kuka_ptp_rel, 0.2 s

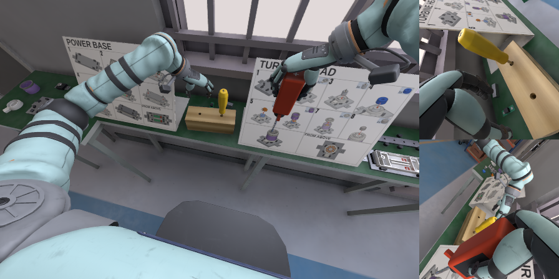R joints 75 55 -39 111 125 -92 16, 453 -81 1051, 0 0 -100, 17 99 0, 36, tips 13 9 105, 19 57 106, 4 58 106. L joints 55 54 -36 102 99 -84 -3, 539 173 910, 16 13 -98, -34 94 8, 56, tips 13 -5 105, 20 -74 105, 5 -74 105. Torso joints 219. Base. Head 14 52. Camera 144 18 1324, 47 15 -87, 24 -97 -4

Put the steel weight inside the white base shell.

R: PTP_REL {A1 -0.03, A2 0.08, A3 0.04, A4 0.11, A5 0.02, A6 0.03, A7 0.02}
R: GRIP(21.3)
L: PTP_REL {A1 3.65, A2 -5.38, A3 -3.58, A4 -6.14, A5 -5.15, A6 -0.62, A7 0.91}
L: GRIP(56.1)
